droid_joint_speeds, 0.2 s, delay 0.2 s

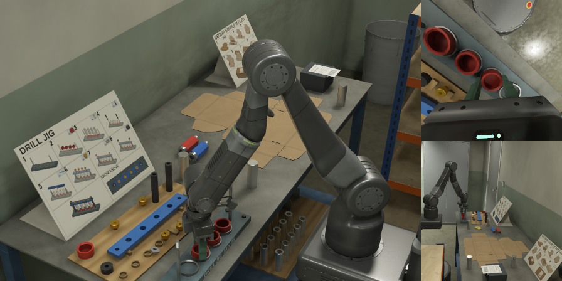R joints -39 43 105 0 32 -6, 415 206 43, 0 0 -100, -71 71 0, 45. Torso joints 490. Base. Camera -214 1256 1147, 42 -74 -53, -87 -49 0

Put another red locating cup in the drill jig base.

[0.00, 0.00, 0.00, 0.00, 0.00, 0.00, 0.46, 0.000, 0.000, 0.000, 0.00]
